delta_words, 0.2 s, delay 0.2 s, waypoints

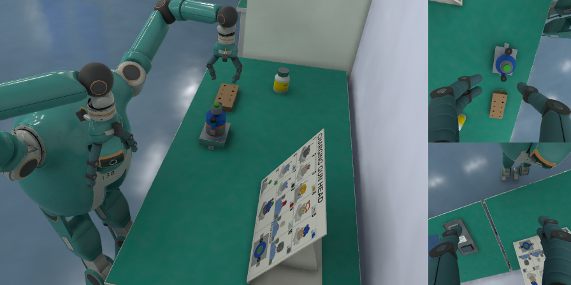R -231 672 720, 0 100 0, 47 0 88, 126, tips 0 -75 146, 12 74 147, -12 74 147. L 62 772 1312, 0 100 -1, -99 0 12, 59, tips 0 39 145, 12 -38 146, -12 -38 146. Base. Camera 1067, 2 64 77, 100 -3 0

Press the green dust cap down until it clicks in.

done
